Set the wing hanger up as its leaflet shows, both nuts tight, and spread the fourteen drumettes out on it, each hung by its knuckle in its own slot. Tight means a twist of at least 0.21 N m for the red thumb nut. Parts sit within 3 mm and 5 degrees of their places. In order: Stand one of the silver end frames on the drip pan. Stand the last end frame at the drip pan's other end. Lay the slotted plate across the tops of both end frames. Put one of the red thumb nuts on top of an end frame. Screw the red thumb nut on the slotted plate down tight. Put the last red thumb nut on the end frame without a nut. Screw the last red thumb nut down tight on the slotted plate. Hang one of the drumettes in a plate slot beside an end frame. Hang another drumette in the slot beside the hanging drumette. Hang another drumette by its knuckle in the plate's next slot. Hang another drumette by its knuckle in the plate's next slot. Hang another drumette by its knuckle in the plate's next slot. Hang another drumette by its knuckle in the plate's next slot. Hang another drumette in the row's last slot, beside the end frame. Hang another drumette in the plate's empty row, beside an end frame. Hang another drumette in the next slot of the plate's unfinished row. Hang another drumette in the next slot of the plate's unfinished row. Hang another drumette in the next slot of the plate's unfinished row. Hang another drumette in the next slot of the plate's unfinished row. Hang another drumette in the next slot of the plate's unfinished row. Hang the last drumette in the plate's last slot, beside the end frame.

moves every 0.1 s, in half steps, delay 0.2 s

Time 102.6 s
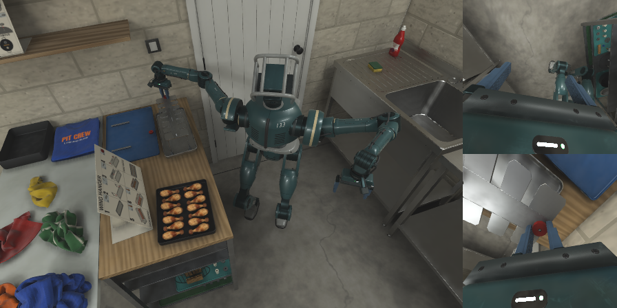C547 R378757622499600501420499560027e450715603 L611745412501600501406500533110e660699468

R499500498500612500500e500502500
R499500498500612500500
R499500498498610501500
R500500500498610501500
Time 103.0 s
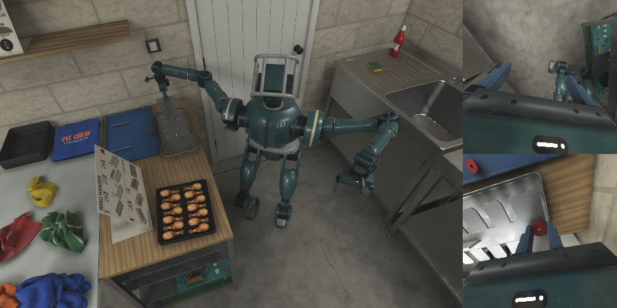C547 R378757622499600501491499600027e450715603 L611745412501600501406500533110e660699468

R500500500498612501500
R500500500498612501500e501504502
R500500500498610501500
R500500500498610501500
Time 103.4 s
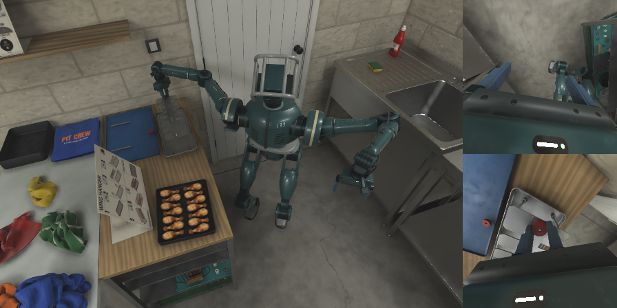C547 R378757622500600501567499574027e450714603 L611745412501600501406500533110e660699468

R500500500498612501500
R500500500498612501500
R500500500500612500500
R500500500500612500500e503500501
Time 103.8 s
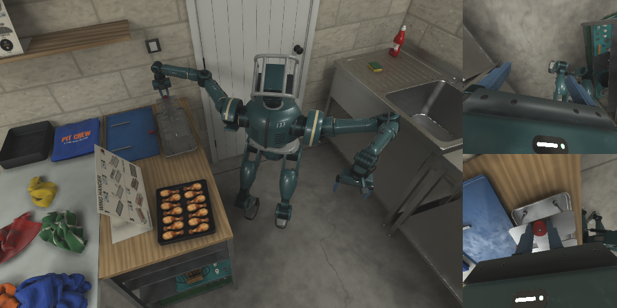C547 R378757622500600500600500502027e450713602 L611745412501600501406500533110e660699468

R500500500500612500500
R501500502500610500500
R500500500500610500500
R500500500500612500500e500498500
